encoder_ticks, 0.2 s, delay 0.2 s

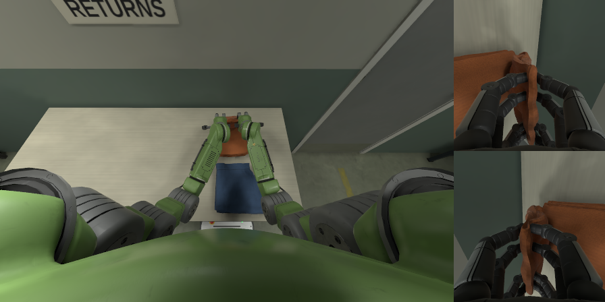R joints -14 1 13 89 154 65 -6, 644 -84 179, 75 7 -66, -66 -4 -75, 2, tips 18 -11 145, 18 6 142, -18 8 143, -18 -11 145. L joints -25 5 11 87 138 69 12, 636 33 179, 75 1 -66, 66 4 75, 2, tips 18 11 144, 18 -7 142, -18 -8 143, -18 11 145. Torso joints 845. Base. Head 0 63. Camera 98 0 871, 45 0 -89, 0 -100 0
1884,2061,2199,3065,3802,2790,1981,2,18,-11,145,18,6,142,-18,8,143,-18,-11,145,1766,2104,2174,3038,3623,2837,2184,2,18,11,144,18,-7,142,-18,-8,143,-18,11,145,845,0,0,2048,2047,2764

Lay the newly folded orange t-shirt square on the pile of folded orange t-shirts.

1880,2012,2192,3098,3805,2762,1999,0,19,16,128,18,-27,119,-18,-27,118,-18,29,117,1746,2065,2167,3062,3613,2821,2222,0,19,-16,128,18,26,120,-18,26,119,-18,-27,118,845,0,0,2048,2047,2764
